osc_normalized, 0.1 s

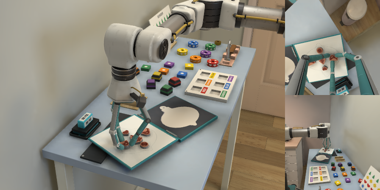R 541 192 38, 1 0 -100, 90 44 1, 20, tips 0 -16 199, 14 9 199, -14 8 200. Base. Camera 169 902 648, 36 -79 -50, -91 -41 0

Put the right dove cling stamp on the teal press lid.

[0.000, 0.000, -0.004, 0.000, 0.000, 0.000, 0.95, 0.000, 0.000, 0.000, 0.000, 0.000, 0.000, 0.000, 0.000, 0.000, 0.000, 0.000, 0.000]
